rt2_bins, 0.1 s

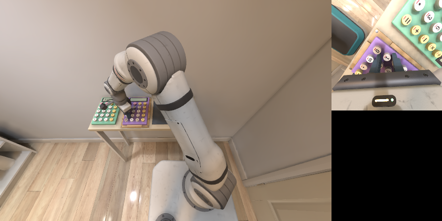R 413 401 45, 0 0 -100, 68 73 1, 28. Camera -1 153 628, 62 2 -79, 3 -100 0

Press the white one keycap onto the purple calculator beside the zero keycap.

0 128 128 134 128 128 128 148
